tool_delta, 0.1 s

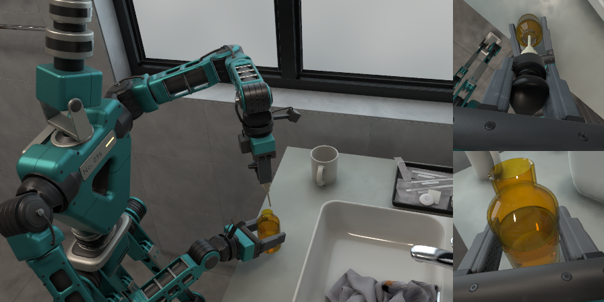R 3 1010 951, 80 26 54, 56 0 -83, 63. L -7 806 946, 0 100 0, 21 0 -98, 36. Camera 1063, -7 61 79, 99 11 0

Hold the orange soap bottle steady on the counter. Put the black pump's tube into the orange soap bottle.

R499500500500500501491 L501499500500500500464
